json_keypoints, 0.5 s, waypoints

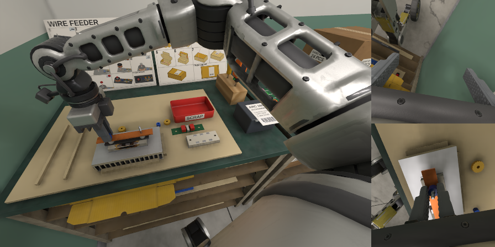R 448 21 106, 0 0 -100, 96 -30 0, 15. L 20 375 246, 0 0 -100, 0 100 0, 110. Base. Head -30 45. Camera 110 -41 408, 61 -36 -70, -51 -86 0
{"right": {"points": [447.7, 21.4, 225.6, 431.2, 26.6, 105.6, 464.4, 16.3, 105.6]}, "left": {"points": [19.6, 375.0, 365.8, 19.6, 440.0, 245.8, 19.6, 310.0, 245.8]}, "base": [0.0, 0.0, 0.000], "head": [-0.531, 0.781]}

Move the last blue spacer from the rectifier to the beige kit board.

{"right": {"points": [449.1, 19.9, 260.4, 439.4, 22.7, 140.4, 458.5, 16.8, 140.4]}, "base": [-0.3, 0.0, 0.000], "head": [-0.525, 0.780]}
